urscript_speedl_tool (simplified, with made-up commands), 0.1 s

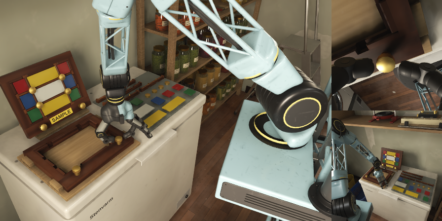R -152 734 822, 1 100 0, 91 -1 42, 33, tips 0 -29 158, 30 118 163, 0 27 160, -30 113 165. Base. Camera 1649, 2 58 81, 100 -4 0

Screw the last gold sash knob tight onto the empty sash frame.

speedl(in_tool([0.012, 0.005, -0.003, 0.02, -0.01, -1.77]), a=5)
rq_move(203)
set_thumb([0.000, 0.000, 0.000])
set_index([0.000, 0.000, 0.000])
set_middle([0.000, 0.000, 0.000])
set_ring([0.000, 0.022, -0.018])
set_base([0.000, 0.000, 0.00])
